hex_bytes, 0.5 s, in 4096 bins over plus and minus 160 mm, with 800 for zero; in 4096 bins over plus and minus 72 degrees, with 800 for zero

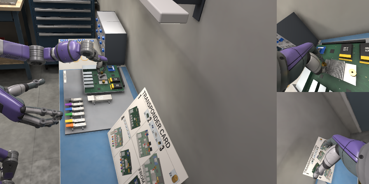R -195 401 453, 72 27 65, 57 30 -76, 96, tips 15 -12 123, 21 106 124, 4 106 125, -13 107 122. L -140 760 1144, 1 100 0, -54 1 -84, 9, tips 15 -29 124, 15 -64 126, 7 -43 69, -10 -40 65. Base. Camera 815, 7 61 79, 99 -11 0

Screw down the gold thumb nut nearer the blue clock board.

8008008008008008000008008008008008008008008008008008008008008008007F67FD814FFF82C68675E84B9747547FB7FF8158008017E9800800800
